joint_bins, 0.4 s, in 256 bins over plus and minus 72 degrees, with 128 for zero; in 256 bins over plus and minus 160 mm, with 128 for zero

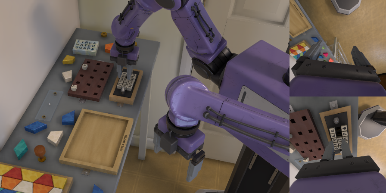R joints 155 11 -74 132 48 -43 -128, 162 -545 71, 0 0 -100, -57 82 0, 25. L joints 132 5 76 82 99 108 -143, 418 -67 280, 0 0 -100, 0 100 0, 94. Torso joints 728. Camera 821 213 973, -50 -49 -71, -73 68 5

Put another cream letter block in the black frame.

114 135 142 98 131 113 153 69 128 128 128 128 128 128 128 255 128
